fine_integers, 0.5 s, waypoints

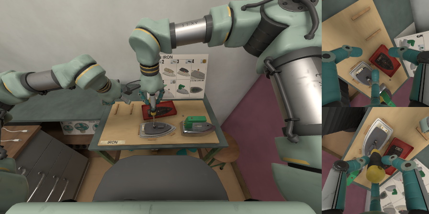R 420 35 229, 0 0 -100, 99 14 0, 29, tips 0 -22 147, 19 12 147, -20 11 147. L 487 199 196, 48 -3 -88, 88 3 48, 57, tips 0 37 139, 32 -18 138, -32 -18 138. Base. Camera 105 1 560, 67 0 -75, 0 -100 0
41997,3490,22915,-20632,-23665,49,2858,0,-2171,14686,1949,1165,14700,-1953,1107,14717,48692,19874,19583,19085,19472,4643,5744,0,3674,13869,3167,-1830,13828,-3199,-1828,13825,0,0,0

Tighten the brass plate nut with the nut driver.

42017,3519,22537,-18539,-25362,78,931,0,838,12699,-1694,-1002,11647,1800,-964,11577,48703,19879,19576,19087,19474,4642,5754,0,3673,13867,3167,-1792,13886,-3214,-1825,13817,6,-17,3
